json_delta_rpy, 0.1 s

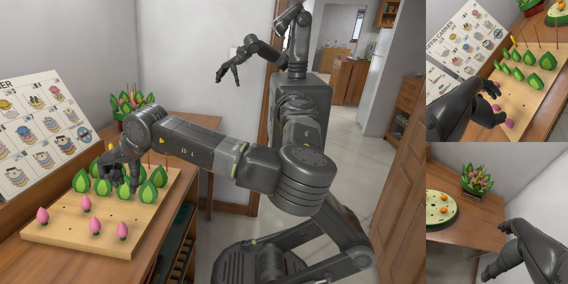R 282 -412 274, 1 0 -100, 93 -37 1, 96, tips 15 -12 123, 21 106 124, 4 106 125, -13 107 122, -28 104 102. L 460 419 158, 1 -1 -100, -89 45 -1, 36, tips 15 -21 125, 24 -72 125, 6 -73 126, -10 -40 66, -22 -40 59. Base. Camera 186 954 536, 10 -91 -40, -99 -13 5

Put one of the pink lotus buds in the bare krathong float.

{"left": {"position": {"x": -0.9, "y": 12.3, "z": -17.6}, "rotation": {"roll": 0.6, "pitch": 0.1, "yaw": -0.4}}}
